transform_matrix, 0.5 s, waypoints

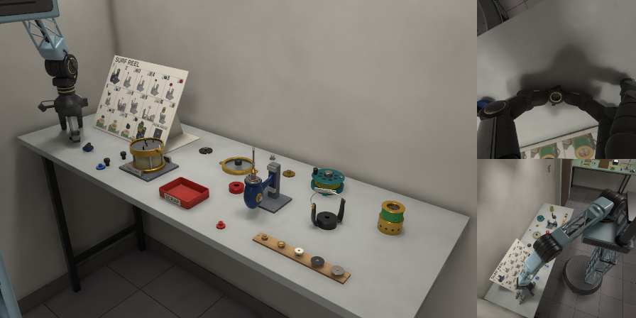R 519 557 3, 1 1 -100, 44 90 1, 25, tips 0 -26 157, 30 117 163, 0 22 159, -30 117 163. Base. Camera -221 -830 619, 70 56 -44, 63 -78 0
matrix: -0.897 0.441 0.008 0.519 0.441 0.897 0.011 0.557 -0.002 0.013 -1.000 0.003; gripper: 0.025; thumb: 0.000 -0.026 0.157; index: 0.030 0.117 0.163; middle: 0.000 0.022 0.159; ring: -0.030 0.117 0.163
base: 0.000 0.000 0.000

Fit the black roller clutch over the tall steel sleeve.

matrix: -0.792 0.610 -0.004 0.512 0.610 0.792 -0.004 0.513 0.001 -0.006 -1.000 0.060; gripper: 0.010; thumb: 0.000 -0.023 0.156; index: 0.030 0.102 0.173; middle: 0.000 0.019 0.158; ring: -0.030 0.102 0.173
